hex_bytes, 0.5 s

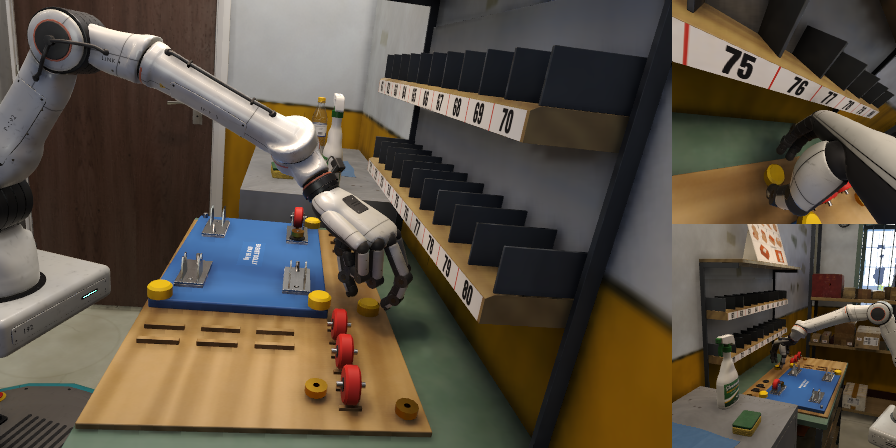R 106 372 771, 16 99 0, 82 -13 -55, 55, tips 21 28 177, 34 104 178, 9 105 178, -14 57 94, -30 55 85. Base. Camera 423, 4 31 95, 99 -12 0

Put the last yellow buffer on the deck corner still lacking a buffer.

7F47D98EB9606EC804986800800800800800800800800800800800800800800800800800800
